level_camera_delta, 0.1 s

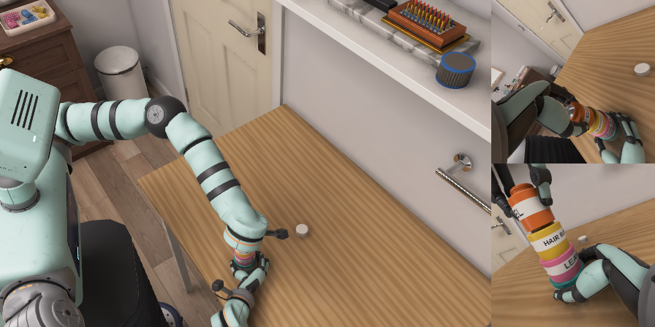R -47 1042 569, -33 37 87, 93 0 36, 52, tips 14 8 105, 18 72 105, 5 73 105. L -44 922 571, 0 100 0, 25 0 -97, 32, tips 13 -16 104, 18 -59 105, 3 -60 105. Base. Camera 1062, -3 76 65, 100 4 0

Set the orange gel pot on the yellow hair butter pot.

R501502500499500500485t500532493i498478497m500488498 L501502499500550500485t501482496i499510498m501507498 B500500500
